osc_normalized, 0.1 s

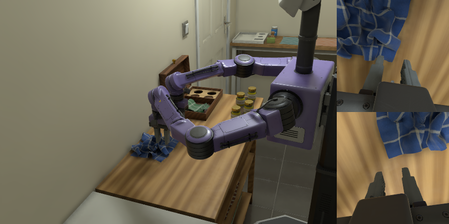R 562 111 892, 0 0 -100, 99 11 0, 33. L 544 275 890, 0 0 -100, -99 -10 0, 33. Base. Camera -166 1277 1642, 50 -74 -45, -85 -53 -7

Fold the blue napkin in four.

[-0.004, 0.025, -0.022, -0.002, 0.009, 0.001, 0.30, 0.002, 0.032, -0.013, 0.000, 0.000, 0.000, 0.30, 0.000, 0.000, 0.000]
